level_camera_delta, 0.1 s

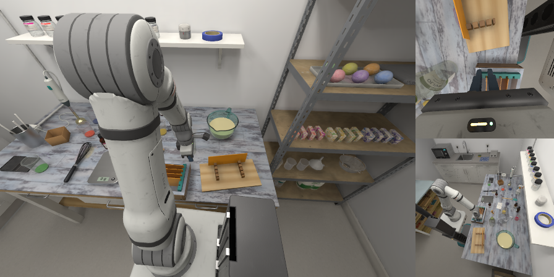R -80 595 431, 8 100 0, 2 0 -100, 13. Base. Head -84 47. Camera 757, 0 73 68, 100 0 0

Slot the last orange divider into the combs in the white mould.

R549501519500497496500
